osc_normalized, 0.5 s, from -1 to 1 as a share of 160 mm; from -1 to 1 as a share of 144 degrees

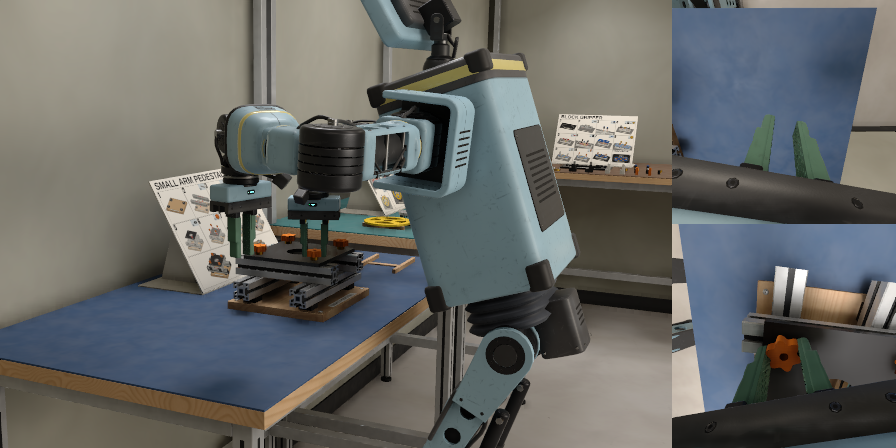R 328 64 141, -1 0 -100, 94 34 -1, 30. L 301 414 212, 0 0 -100, 23 97 0, 22. Base. Camera -474 1698 525, 41 -89 -17, -91 -42 1

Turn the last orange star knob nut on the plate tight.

[-0.003, -0.002, -0.002, 0.000, 0.000, -0.433, 1.00, 0.000, 0.000, 0.000, 0.000, 0.000, 0.000, 0.61, 0.000, 0.000, 0.000]
